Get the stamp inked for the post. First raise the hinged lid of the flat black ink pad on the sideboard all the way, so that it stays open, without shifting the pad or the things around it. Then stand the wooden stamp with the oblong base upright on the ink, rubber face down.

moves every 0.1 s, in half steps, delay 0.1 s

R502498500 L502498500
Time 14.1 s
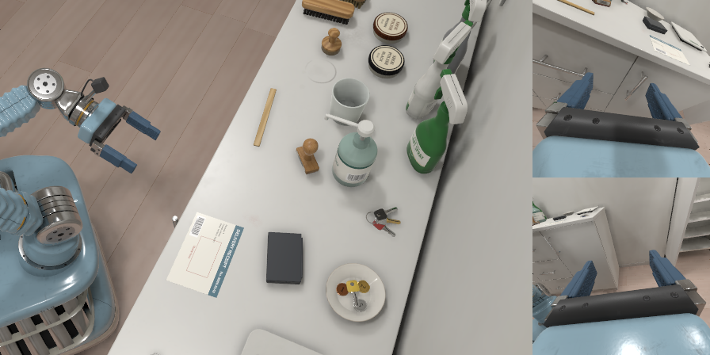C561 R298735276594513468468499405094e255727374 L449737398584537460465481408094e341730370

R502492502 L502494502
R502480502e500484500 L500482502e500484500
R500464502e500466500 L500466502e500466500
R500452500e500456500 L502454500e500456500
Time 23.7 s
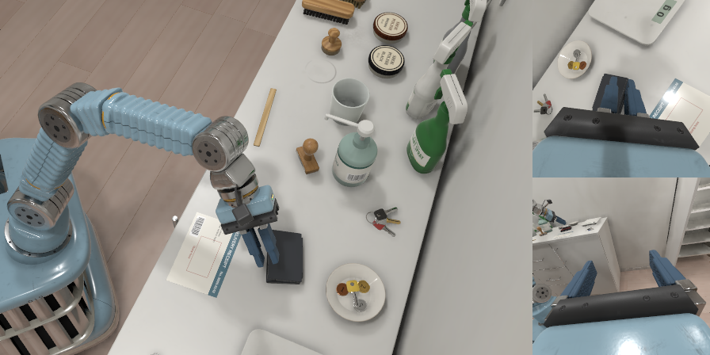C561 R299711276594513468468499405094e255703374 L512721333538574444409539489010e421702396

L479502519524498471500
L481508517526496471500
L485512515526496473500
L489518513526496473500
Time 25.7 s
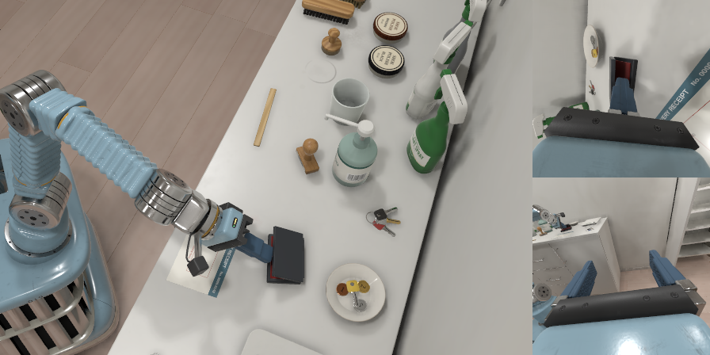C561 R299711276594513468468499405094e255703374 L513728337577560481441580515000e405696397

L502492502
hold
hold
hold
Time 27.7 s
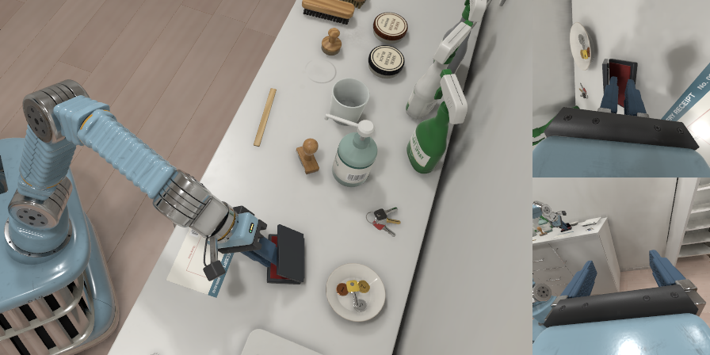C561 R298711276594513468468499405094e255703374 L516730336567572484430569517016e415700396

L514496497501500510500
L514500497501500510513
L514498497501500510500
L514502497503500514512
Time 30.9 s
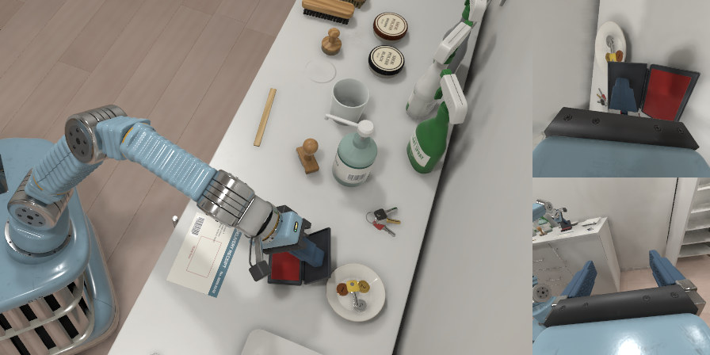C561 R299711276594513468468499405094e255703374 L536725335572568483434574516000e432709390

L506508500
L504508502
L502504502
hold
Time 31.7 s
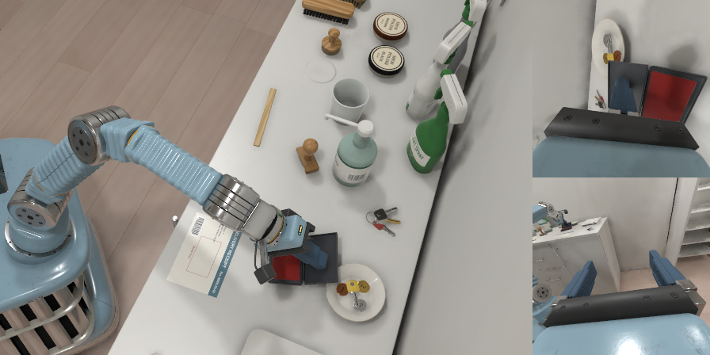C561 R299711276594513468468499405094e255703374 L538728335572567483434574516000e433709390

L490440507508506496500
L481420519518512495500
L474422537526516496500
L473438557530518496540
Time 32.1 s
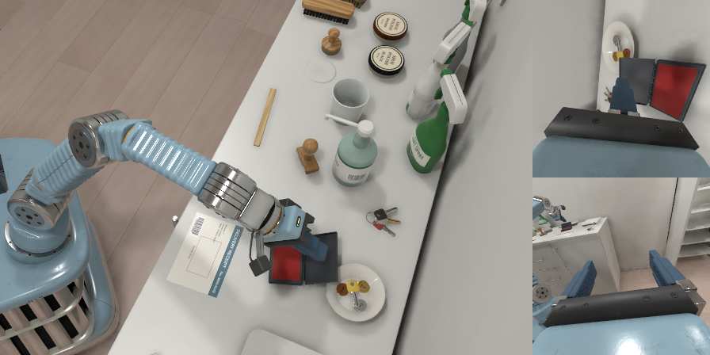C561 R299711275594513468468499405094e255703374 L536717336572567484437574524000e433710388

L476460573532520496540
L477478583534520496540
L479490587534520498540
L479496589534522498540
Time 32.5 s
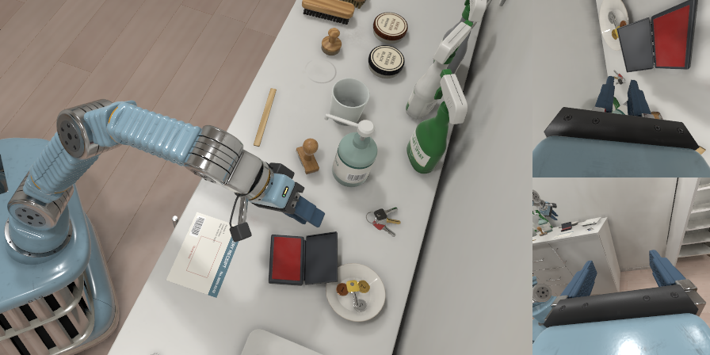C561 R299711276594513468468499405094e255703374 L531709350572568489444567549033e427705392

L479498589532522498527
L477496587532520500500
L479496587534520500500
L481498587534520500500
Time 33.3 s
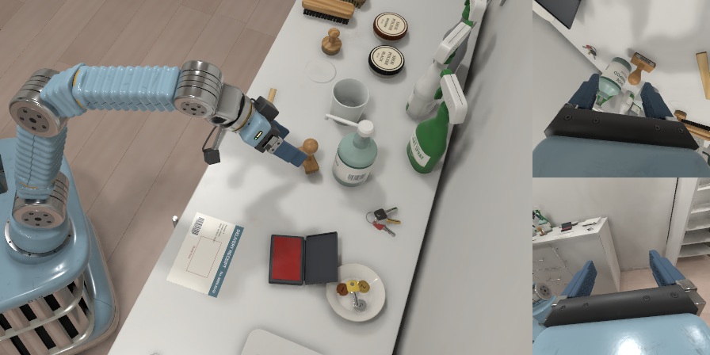C561 R299711276594513468468499405094e255703373 L523709384571570499466536587075e408697398

L511508523512508503500e510502503
L503502510e506500500
hold
hold
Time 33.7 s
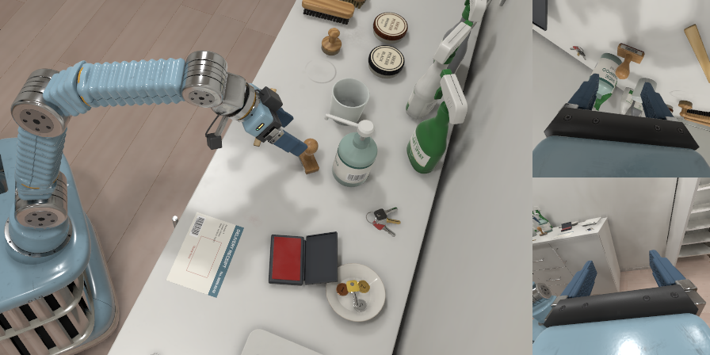C561 R299711276594513468468499405094e255703374 L525711393570571502474524593075e409697399

L524522501
L546548501
L554558501
L542544500
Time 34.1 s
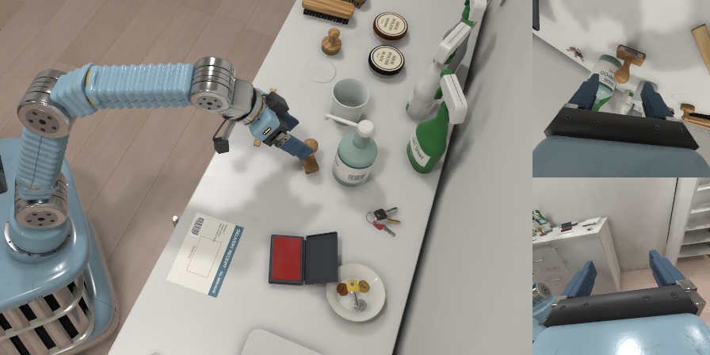C561 R299711276594513468468499405094e255703374 L530716393570571502473524593075e413699399

L532532502
L522522501
L510510503
hold
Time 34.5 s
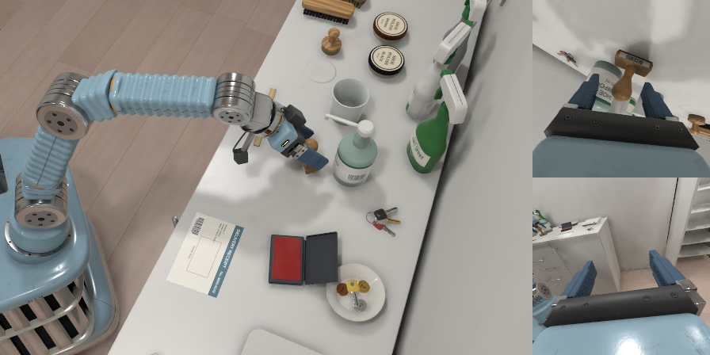C561 R299711276594513468468499405094e255703374 L537725393570571502473524593075e419701400

L500498500
L500496500500500500460
L498496500500500500460
L498496500500500498460
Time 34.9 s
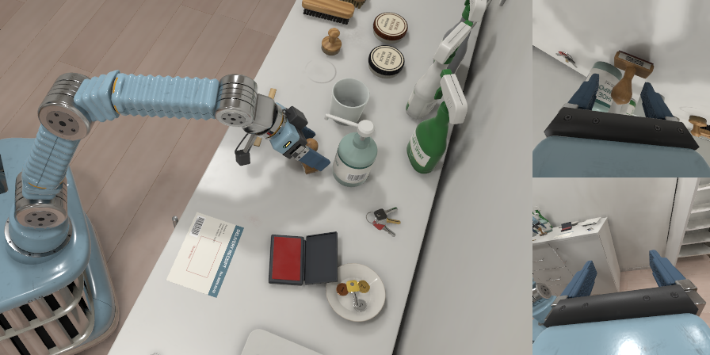C561 R299711276594513468468499405094e255703374 L538725393570571502473524593069e419702400

L498496500500500498460
L498498502500500500460
hold
hold
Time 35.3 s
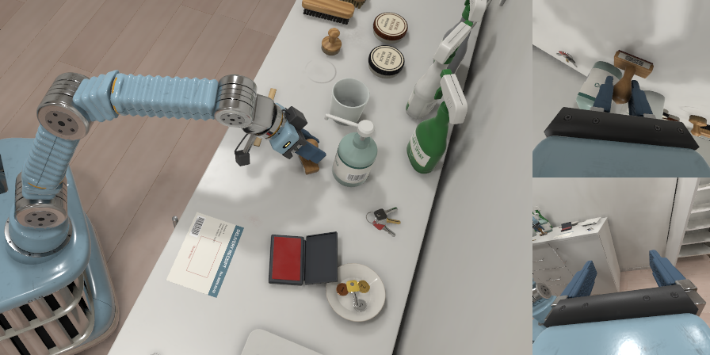C561 R299711276594513468468499405094e255703374 L538725393571571502473524593029e419701400

hold
L498470494500502500500
L495444482500506500500
L488430457500512500500
L484432433500516500500
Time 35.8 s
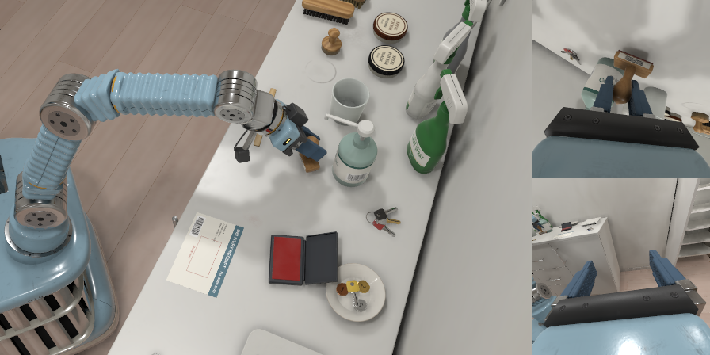C561 R299711276594513468468499405094e255703374 L537720391570571501475524594029e420702400

L479450411500520500500
L478472399500520500500
L474482392500520498500
L474486392498520500500
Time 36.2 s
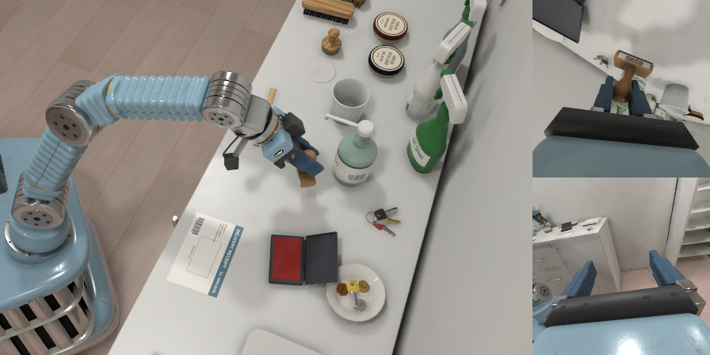C561 R299711276594513468468499405094e255703374 L534710374570571492488524596029e423703398

L474490394498520500500
L474496396500520500500
L476508400500518500500
L479522415498516500500
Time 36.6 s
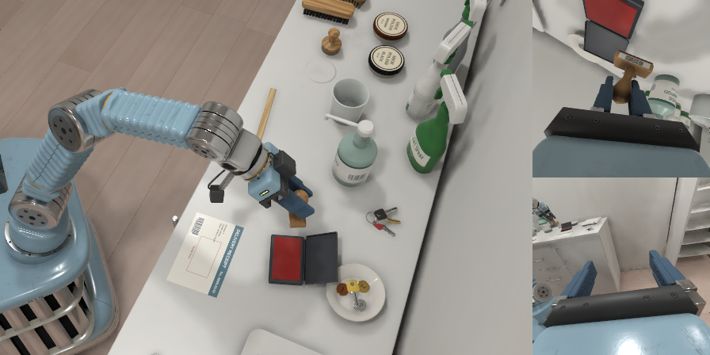C561 R299711276594513468468499405094e255703374 L528709351568571482501524597029e425704394

L484526437498512500500
L488522463500508500500
L493512484
hold
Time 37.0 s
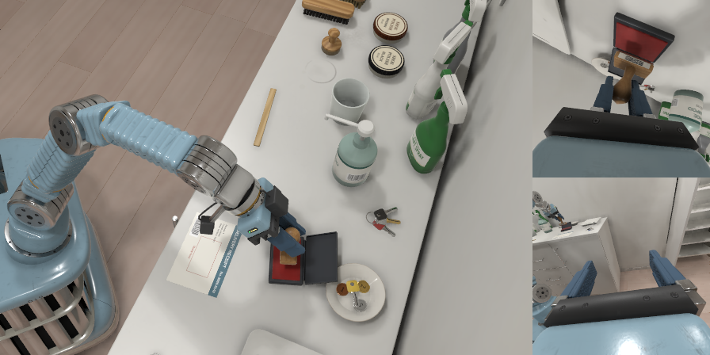C561 R299711276594513468468499405094e255703374 L525714337566571476510524597029e425704392

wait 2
L500496502
hold
L500506502
L498526504
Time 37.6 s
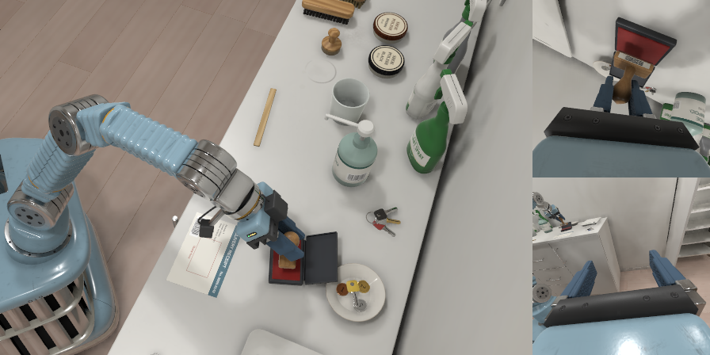C561 R299711276594513468468499405094e255703374 L525715337566571475510524597029e425704392

L498534504
L498524504
L498510502
L498502502
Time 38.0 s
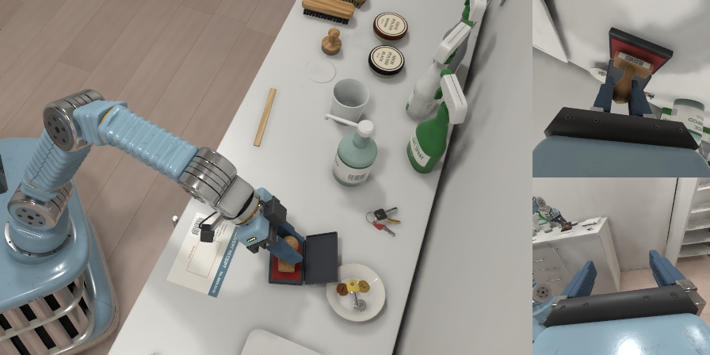C561 R299711276594513468468499405094e255703374 L525721337566571475510524597029e423703394

L498500502
hold
hold
L500500502500500500536
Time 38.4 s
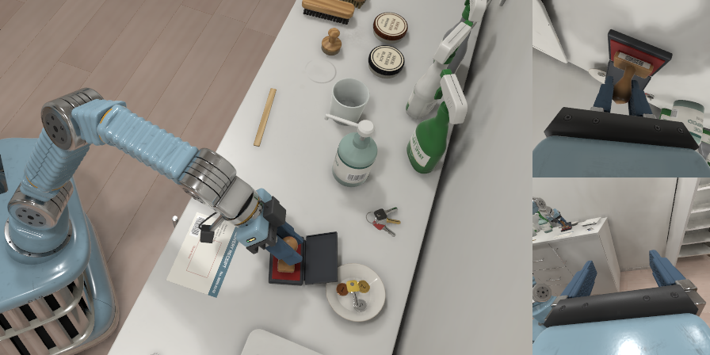C561 R299711276594513468468499405094e255703374 L525722337566571475510524596029e422703394

hold
hold
hold
L498496500
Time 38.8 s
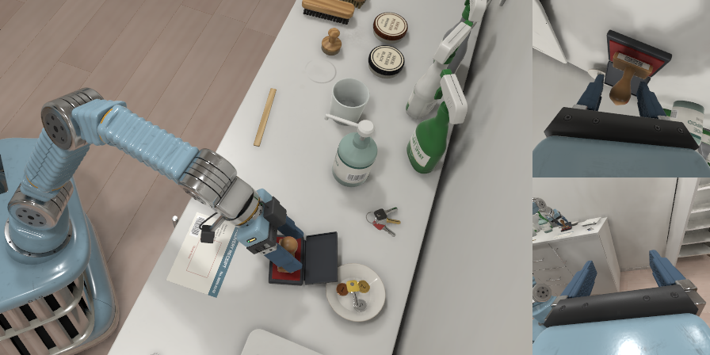C561 R299711276594513468468499405094e255703374 L525722337566571475510524596065e422703394

hold
L490486503
L475468511
L459446516
L453434519
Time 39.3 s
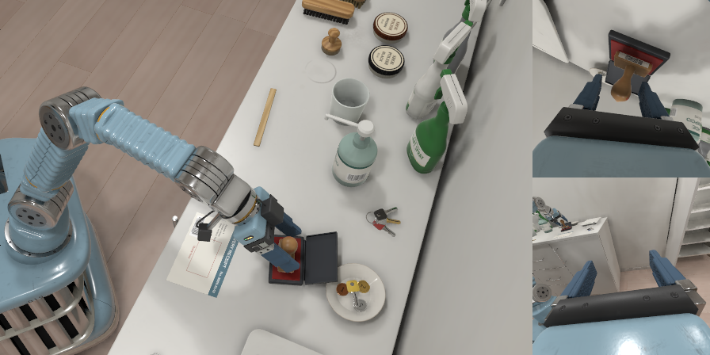C561 R299711276594513468468499405094e255703374 L523720338566571475510524596065e421702394

L453426519
L459420518
L461416516
L463416514
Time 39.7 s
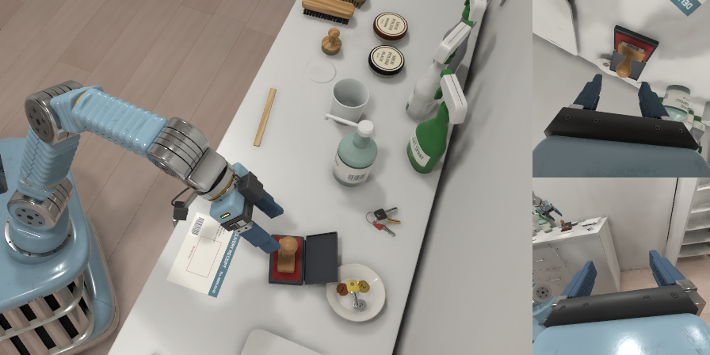C561 R299711276594513468468499405094e255703374 L514705341566571475510524596065e416700395

L471436512
L488468507
hold
hold
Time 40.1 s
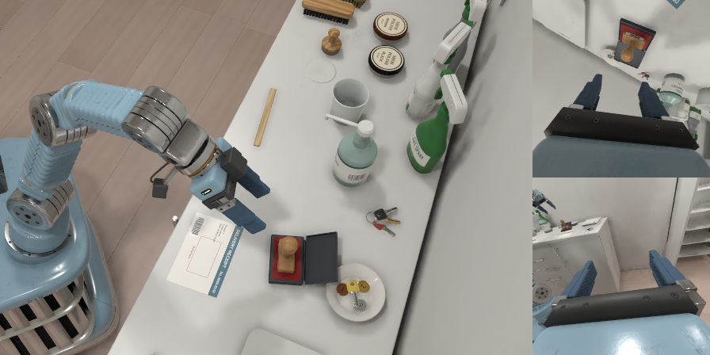C561 R299711276594513468468499405094e255703374 L508692344566571475510524596065e418700393

hold
hold
hold
hold
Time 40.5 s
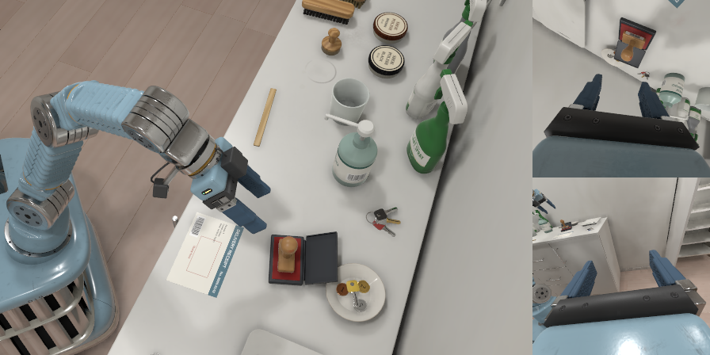C561 R299711276594513468468499405094e255703374 L508692344566571475510524596065e418700393

hold
hold
hold
hold
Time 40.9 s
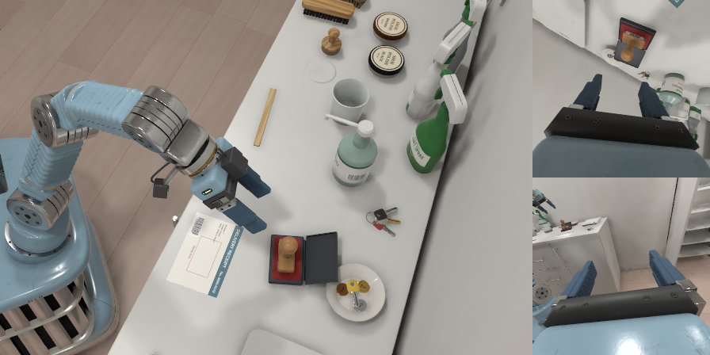C561 R299711276594513468468499405094e255703374 L508693344566571475510524596065e418700393

done
